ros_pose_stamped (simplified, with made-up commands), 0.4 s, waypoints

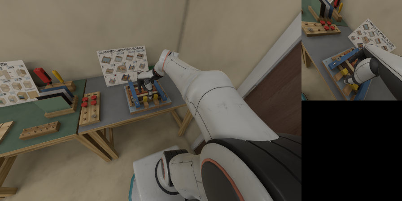R 495 -1 141, 2 1 -100, 91 41 2, 41, tips 21 24 181, 32 112 183, 7 61 149, -14 57 94, -30 55 84. Base. Head -19 47. Camera 16 130 595, 65 -22 -73, -33 -94 0
pose: {position: {x: 0.4948, y: -0.0006, z: 0.1415}, orientation: {x: 0.545, y: 0.838, z: 0.007, w: 0.005}}
gripper: {position: 0.0412}
thumb: {thumb_x: 0.0207, thumb_y: 0.0236, thumb_z: 0.1811}
index: {index_x: 0.0320, index_y: 0.1117, index_z: 0.1830}
middle: {middle_x: 0.0069, middle_y: 0.0606, middle_z: 0.1488}
ring: {ring_x: -0.0140, ring_y: 0.0569, ring_z: 0.0939}
little: {little_x: -0.0305, little_y: 0.0553, little_z: 0.0842}
base: {forward: 0.0000, left: 0.0000, turn_left: 0.000}
head: {pan: -0.334, tilt: 0.817}

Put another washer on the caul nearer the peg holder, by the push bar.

gripper: {position: 0.0965}
thumb: {thumb_x: 0.0211, thumb_y: -0.0158, thumb_z: 0.1748}
index: {index_x: 0.0212, index_y: 0.1481, index_z: 0.1758}
middle: {middle_x: 0.0089, middle_y: 0.0616, middle_z: 0.1058}
ring: {ring_x: -0.0140, ring_y: 0.0570, ring_z: 0.0941}
little: {little_x: -0.0302, little_y: 0.0553, little_z: 0.0843}
base: {forward: -0.0001, left: 0.0002, turn_left: 0.000}
